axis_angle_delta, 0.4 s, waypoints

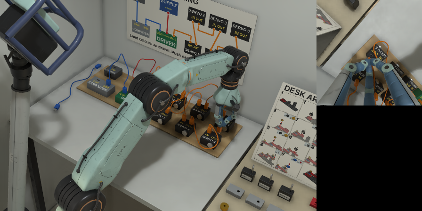R 531 -188 107, -14 -7 -99, -26 97 -3, 0, tips 0 -4 148, 5 5 149, -6 4 148. Base. Camera -607 -607 1152, 66 40 -64, 56 -83 5

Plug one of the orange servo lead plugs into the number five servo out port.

position: 0.3 0.0 -0.1; rotation: -0.01 0.63 0.77 13.9; gripper: 1.7; thumb: 0.0 1.7 -1.0; index: -2.2 -1.5 -1.6; middle: 2.1 -1.3 -1.4
base: 0.0 0.0 0.0
